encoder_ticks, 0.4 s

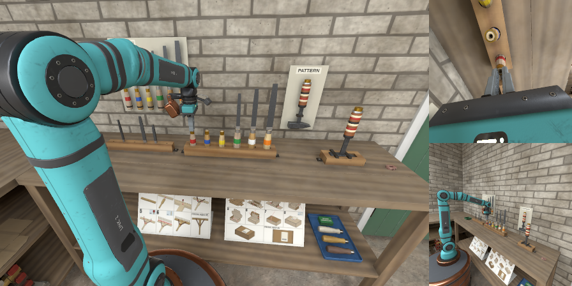R joints 33 -6 111 0 75 -99, 501 -284 133, 0 0 -100, -91 40 0, 9. Camera -296 -140 507, 83 -26 -49, -31 -95 -1
2421,1977,3313,2048,2899,922,9

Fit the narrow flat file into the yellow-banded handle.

2374,1967,3276,2049,2946,968,9
